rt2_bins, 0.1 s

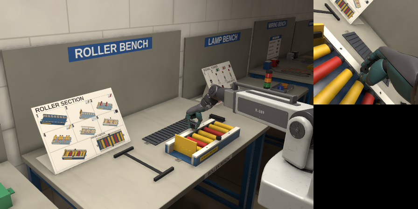R 651 -144 78, 0 0 -100, 96 28 0, 19, tips 15 29 122, 24 62 123, 6 64 123, -8 29 64, -17 31 56. Base. Camera -162 934 704, 66 -66 -35, -70 -71 1

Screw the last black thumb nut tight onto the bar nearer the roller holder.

0 127 128 127 128 128 128 245 128 126 129 128 129 129 128 129 128 128 128 128 128 128 129 128 128 128
